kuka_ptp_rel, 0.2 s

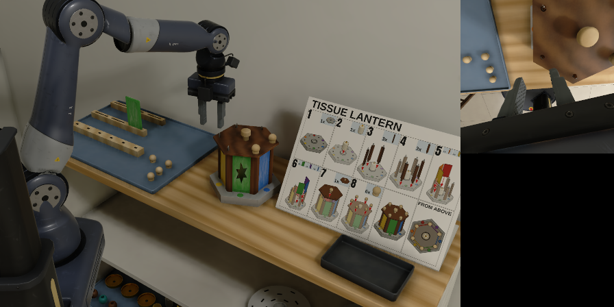R joints 55 27 76 0 77 -30, 324 -379 205, 0 0 -100, -42 -91 0, 38. Torso joints 422. Base. Camera -862 -384 842, 85 -3 -53, -3 -100 1

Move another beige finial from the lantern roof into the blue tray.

PTP_REL {A1 5.07, A2 2.60, A3 -3.85, A4 0.20, A5 0.86, A6 -6.36}
